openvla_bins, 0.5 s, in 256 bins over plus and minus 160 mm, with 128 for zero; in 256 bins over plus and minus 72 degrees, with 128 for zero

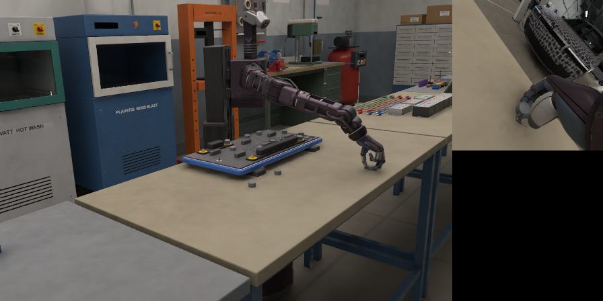R 507 54 1476, 3 96 26, 93 7 -35, 19, tips 13 20 105, 20 52 106, 5 51 106, -8 34 56, -18 33 50. Base. Camera 468, -3 -96 -26

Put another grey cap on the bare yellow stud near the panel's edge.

127 111 124 128 128 128 9 128 131 127 128 125 128 128 128 128 128 128 126 128 128 126 128 128 128
